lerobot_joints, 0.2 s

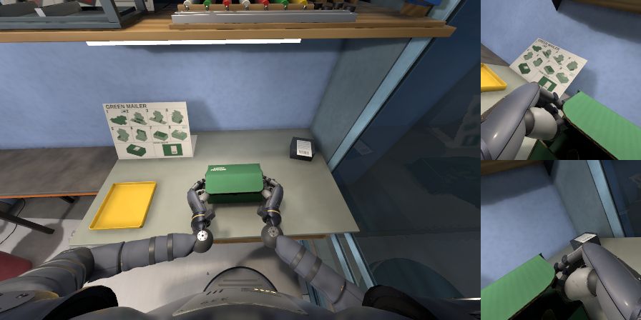R joints -4 21 -46 104 -75 -55 156, 493 -96 125, 84 44 -32, 53 -80 29, 0, tips 21 39 124, 27 58 128, 5 50 124, -12 46 120, -27 48 108. L joints 21 37 -81 107 -58 -86 169, 479 137 123, 88 -36 -33, -45 -85 -28, 2, tips 21 -42 123, 24 -63 127, 3 -54 126, -12 -53 120, -28 -50 109. Torso joints 797. Base. Head 0 50. Camera 125 0 705, 64 0 -77, 0 -100 0
{"right_j1.pos": -3.8, "right_j2.pos": 20.9, "right_j3.pos": -45.9, "right_j4.pos": 103.9, "right_j5.pos": -75.4, "right_j6.pos": -54.9, "right_j7.pos": 156.3, "right_grip.pos": 0, "right_thumb_x.pos": 21.2, "right_thumb_y.pos": 39.3, "right_thumb_z.pos": 124.1, "right_index_x.pos": 27.2, "right_index_y.pos": 58.1, "right_index_z.pos": 127.6, "right_middle_x.pos": 4.8, "right_middle_y.pos": 49.7, "right_middle_z.pos": 123.6, "right_ring_x.pos": -11.6, "right_ring_y.pos": 46.2, "right_ring_z.pos": 120.2, "right_little_x.pos": -27.5, "right_little_y.pos": 48.1, "right_little_z.pos": 108.5, "left_j1.pos": 21.2, "left_j2.pos": 36.5, "left_j3.pos": -81.2, "left_j4.pos": 106.8, "left_j5.pos": -58.2, "left_j6.pos": -86.5, "left_j7.pos": 169.5, "left_grip.pos": 2, "left_thumb_x.pos": 21.1, "left_thumb_y.pos": -41.7, "left_thumb_z.pos": 123.2, "left_index_x.pos": 23.9, "left_index_y.pos": -63.3, "left_index_z.pos": 127.5, "left_middle_x.pos": 3.4, "left_middle_y.pos": -53.9, "left_middle_z.pos": 125.7, "left_ring_x.pos": -11.7, "left_ring_y.pos": -53.1, "left_ring_z.pos": 120.2, "left_little_x.pos": -27.7, "left_little_y.pos": -49.9, "left_little_z.pos": 109.2, "t1.pos": 797.4, "forward.pos": 0.0, "left.pos": 0.0, "turn_left.pos": 0.0, "pan.pos": -0.1, "tilt.pos": 50.1}

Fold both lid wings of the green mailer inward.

{"right_j1.pos": -3.7, "right_j2.pos": 21.4, "right_j3.pos": -45.9, "right_j4.pos": 104.0, "right_j5.pos": -74.0, "right_j6.pos": -53.9, "right_j7.pos": 155.5, "right_grip.pos": 0, "right_thumb_x.pos": 19.1, "right_thumb_y.pos": 65.7, "right_thumb_z.pos": 111.7, "right_index_x.pos": 19.4, "right_index_y.pos": 36.1, "right_index_z.pos": 118.7, "right_middle_x.pos": 4.9, "right_middle_y.pos": 46.6, "right_middle_z.pos": 122.5, "right_ring_x.pos": -11.5, "right_ring_y.pos": 46.1, "right_ring_z.pos": 120.2, "right_little_x.pos": -27.5, "right_little_y.pos": 48.1, "right_little_z.pos": 108.5, "left_j1.pos": 21.5, "left_j2.pos": 36.6, "left_j3.pos": -81.3, "left_j4.pos": 106.7, "left_j5.pos": -57.4, "left_j6.pos": -85.7, "left_j7.pos": 168.9, "left_grip.pos": 7, "left_thumb_x.pos": 20.0, "left_thumb_y.pos": -39.3, "left_thumb_z.pos": 123.2, "left_index_x.pos": 24.2, "left_index_y.pos": -66.2, "left_index_z.pos": 127.4, "left_middle_x.pos": 3.4, "left_middle_y.pos": -57.4, "left_middle_z.pos": 125.7, "left_ring_x.pos": -11.7, "left_ring_y.pos": -57.7, "left_ring_z.pos": 120.2, "left_little_x.pos": -27.7, "left_little_y.pos": -54.6, "left_little_z.pos": 109.2, "t1.pos": 797.2, "forward.pos": 0.0, "left.pos": 0.0, "turn_left.pos": 0.0, "pan.pos": -0.1, "tilt.pos": 50.1}
